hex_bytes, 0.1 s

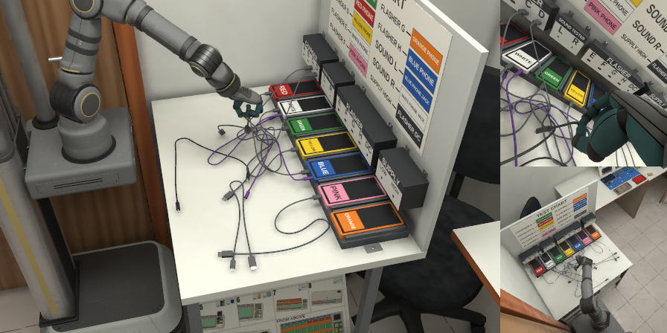R -14 809 1144, -3 99 10, 100 4 -1, 0, tips 15 34 90, 17 41 91, 6 38 53. Base. Camera 1760, -1 65 76, 100 1 0

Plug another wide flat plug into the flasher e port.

7E97E18127EF73A83AFFF800800800800800800800800800800800800
